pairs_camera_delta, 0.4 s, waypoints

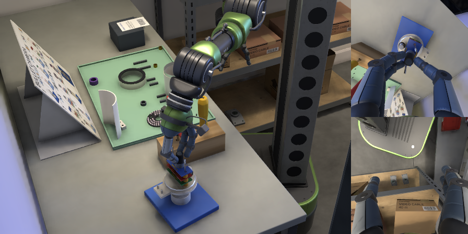R 264 -234 2239, -2 86 51, -92 19 -35, 126, tips 0 -75 146, 12 74 147, -12 74 147. L 9 92 1248, 6 76 65, -63 53 -56, 16, tips 0 17 146, 12 -16 147, -12 -17 147. Base. Camera 1902, -4 -77 -63

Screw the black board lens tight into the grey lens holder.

R: position x=+0 y=+0 z=+0 index index_x=+0 index_y=+0 index_z=+0 middle middle_x=+0 middle_y=+0 middle_z=+0 | L: position x=-1 y=+0 z=+2 rotation rx=+1.8 ry=+27.7 rz=+22.4 grip=-16 thumb thumb_x=+0 thumb_y=-7 thumb_z=-2 index index_x=+0 index_y=+7 index_z=-2 middle middle_x=+0 middle_y=+5 middle_z=-1 | base forward=+0 left=+0 turn_left=+0.0
